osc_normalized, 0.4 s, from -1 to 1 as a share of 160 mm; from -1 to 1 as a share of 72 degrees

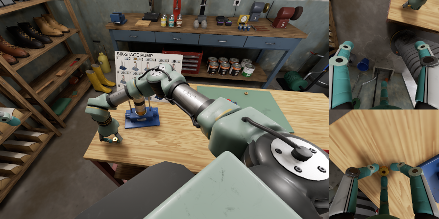R 529 -33 18, 0 0 -100, -10 -100 0, 32, tips 0 -22 147, 22 12 146, -21 12 146. L 439 217 395, 0 0 -100, 0 -100 0, 142, tips 0 82 147, 71 -41 147, -71 -41 147. Base. Head -35 48. Camera 92 -44 640, 55 -38 -74, -57 -82 0

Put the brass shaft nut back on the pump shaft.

[-0.003, 0.000, 0.000, 0.000, 0.000, 0.000, 0.72, 0.000, 0.037, 0.000, -0.015, -0.010, 0.000, 0.026, -0.016, 0.000, 0.000, 0.000, 0.000, 0.000, 0.000, 0.000, -1.00, 0.000, 0.000, 0.000, 0.000, 0.000, 0.000, 0.000, 0.000, 0.000, 0.000, 0.000, 0.000, 0.000, 0.000]
